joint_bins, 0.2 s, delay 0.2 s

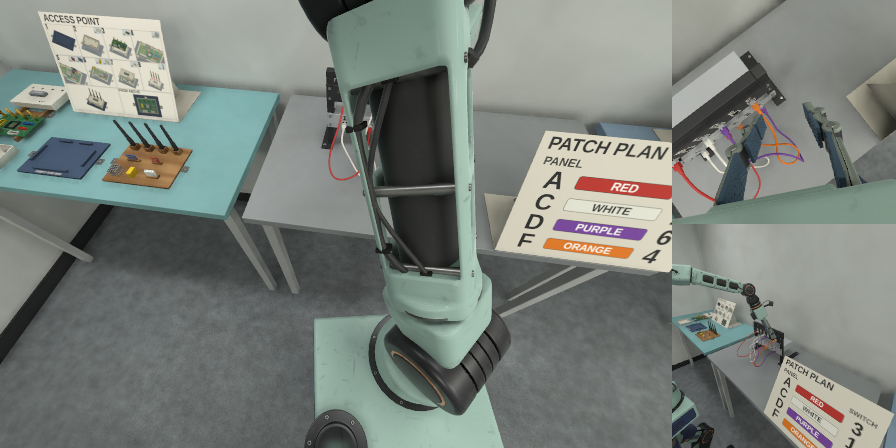R joints -39 28 -63 96 17 50 10, 575 -145 272, 27 -30 -91, -58 -81 9, 60. Torso joints 338. Base. Camera -12 131 640, 53 -3 -85, -6 -100 0

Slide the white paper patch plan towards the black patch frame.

140 139 117 119 121 139 143 111 128 128 128 128
